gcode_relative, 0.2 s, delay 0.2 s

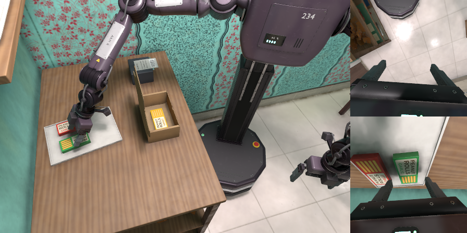R 441 -716 862, 34 -42 -84, 77 64 0, 80. L 484 165 936, 0 0 -100, 0 100 0, 110. Base. Camera 885 -239 1684, -60 -10 -79, -19 98 3

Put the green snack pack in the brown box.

T1 G91 G1 X-0.2 Y0.5 Z-8.8
